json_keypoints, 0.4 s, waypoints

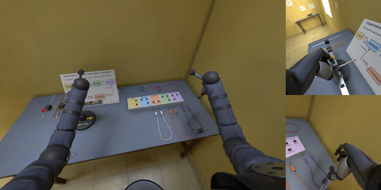R 518 -501 259, 0 0 -100, 42 -91 0, 25, tips 16 19 107, 16 74 107, 6 44 74, -10 41 66, -22 39 59. L 667 296 242, 36 -2 -93, -3 -100 1, 11, tips 15 -28 124, 15 -65 126, 6 -43 74, -10 -41 66, -21 -39 59. Base. Head -12 45. Camera 130 -17 754, 69 -14 -71, -21 -98 0
{"right": {"points": [516.9, -501.5, 378.8, 508.0, -480.7, 258.8, 527.0, -521.3, 258.7], "thumb": [15.8, 19.2, 106.5], "index": [16.4, 74.4, 107.3], "middle": [6.5, 43.8, 74.0], "ring": [-9.9, 40.7, 65.9], "little": [-21.5, 39.3, 59.3]}, "left": {"points": [624.1, 298.5, 353.9, 666.4, 280.4, 242.0, 667.3, 311.5, 241.6], "thumb": [15.1, -27.9, 124.2], "index": [15.1, -64.7, 125.9], "middle": [6.5, -43.3, 74.1], "ring": [-9.5, -40.6, 66.1], "little": [-21.1, -38.6, 59.4]}, "base": [0.0, 0.0, 0.000], "head": [-0.208, 0.793]}

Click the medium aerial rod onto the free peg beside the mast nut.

{"right": {"points": [516.6, -501.6, 378.8, 507.7, -480.5, 258.9, 526.9, -521.5, 258.8], "thumb": [15.5, 19.4, 105.8], "index": [16.9, 74.5, 107.3], "ring": [-10.0, 40.8, 65.1], "little": [-21.2, 38.9, 59.0]}, "left": {"points": [629.2, 297.9, 355.9, 666.3, 284.9, 241.9, 667.0, 307.0, 241.8], "thumb": [15.2, -33.4, 124.3], "index": [16.6, -55.3, 125.6], "middle": [6.4, -43.4, 74.3], "ring": [-9.5, -40.6, 65.0], "little": [-20.7, -38.6, 58.9]}, "base": [-0.1, 0.0, 0.000]}
